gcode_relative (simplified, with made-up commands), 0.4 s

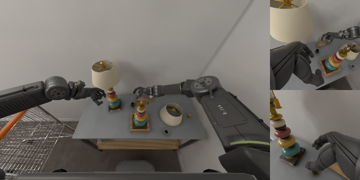R 600 -2 202, -20 66 -73, 96 29 0, 44, tips 12 11 105, 20 67 106, 5 68 105, -9 34 56, -18 33 50. L 411 163 391, -25 -64 -72, -95 3 31, 23, tips 13 -15 91, 14 -64 91, 5 -37 63, -8 -33 55, -18 -33 50. Base. Head 0 48. Camera 133 1 783, 67 0 -74, 0 -100 0

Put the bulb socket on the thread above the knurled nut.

T1 G91 G1 X0.0 Y-0.2 Z-36.8 A0.0 B0.0 C0.0 S43.4
T2 G91 G1 X0.3 Y0.0 Z-36.1 A0.0 B0.0 C0.0 S23.9
